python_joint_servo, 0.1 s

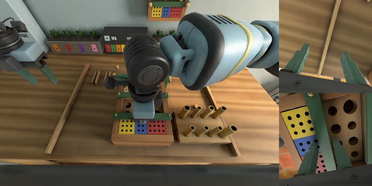R joints 127 16 -90 118 98 -88 13, 359 -9 104, 0 0 -100, 100 -1 0, 30. L joints 145 63 -104 113 104 -93 49, 455 319 165, 1 -1 -100, -1 -100 1, 61. Torso joints 382. Base. Head 0 53. Camera 197 0 436, 60 0 -80, 0 -100 0
right.servo_j([2.210, 0.282, -1.573, 2.065, 1.703, -1.541, 0.222])
right.gripper.move(0.030)
left.servo_j([2.526, 1.092, -1.816, 1.972, 1.822, -1.629, 0.851])
left.gripper.move(0.061)
torso.move(0.382)
base.move(0.000, 0.000, 0.000)
head.move(0.000, 0.924)

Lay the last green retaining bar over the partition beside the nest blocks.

right.gripper.move(0.035)
